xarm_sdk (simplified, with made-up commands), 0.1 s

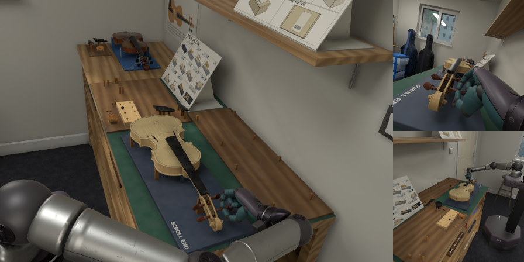R 552 120 62, -48 52 -71, 2 81 58, 0, tips 18 36 106, 19 53 108, 7 44 67, -10 41 60, -22 40 54. Base. Camera 158 -529 775, 35 78 -52, 93 -36 8
arm.set_servo_cartesian([551.6, 119.8, 62.3, 140.6, -23.6, -163.1])
arm.set_gripper_position(0)
arm.move_thumb(17.8, 35.8, 105.8)
arm.move_index(18.9, 52.9, 108.0)
arm.move_middle(6.5, 43.8, 67.5)
arm.move_ring(-10.0, 41.5, 60.0)
arm.move_little(-21.6, 40.4, 54.0)
base.move(0.0, 0.0, 0.0)

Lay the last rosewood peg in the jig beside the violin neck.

arm.set_servo_cartesian([549.7, 119.9, 63.5, 141.1, -22.2, -162.8])
arm.move_thumb(17.9, 37.9, 104.8)
arm.move_index(19.9, 50.5, 106.6)
arm.move_middle(6.6, 43.9, 67.2)
arm.move_ring(-9.9, 41.5, 59.9)
arm.move_little(-21.1, 40.4, 53.2)
base.move(0.0, 0.1, 0.0)
